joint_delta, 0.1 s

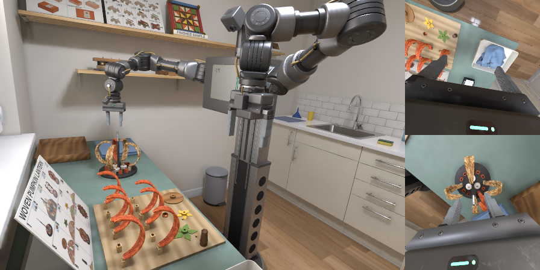R joints 104 51 -118 92 -72 8 -108, 531 -436 300, 1 0 -100, 85 -53 1, 53. L joints 138 57 -133 117 -79 21 143, 431 430 443, 0 0 -100, 0 100 0, 110. Torso joints 877. Base. Camera 895 840 598, -59 -77 -25, -80 59 7

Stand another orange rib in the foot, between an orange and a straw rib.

R459424530498515484699500 L498502499500502497499500 T502 B500500500
